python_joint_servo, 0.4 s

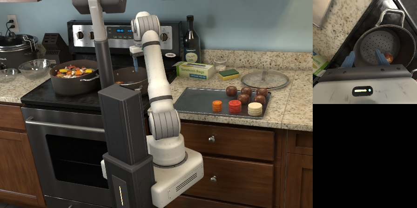R joints -54 29 80 1 72 -15, 406 473 146, -1 0 -100, -93 37 1, 63. Torso joints 461. Base. Camera -996 -1084 923, 62 66 -43, 69 -71 -10
arm.servo_j([-0.935, 0.499, 1.394, 0.010, 1.256, -0.255])
arm.gripper.move(0.063)
torso.move(0.461)
base.move(0.000, 0.000, 0.000)

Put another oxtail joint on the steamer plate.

arm.servo_j([-0.760, 0.406, 1.532, 0.005, 1.214, -0.429])
arm.gripper.move(0.066)
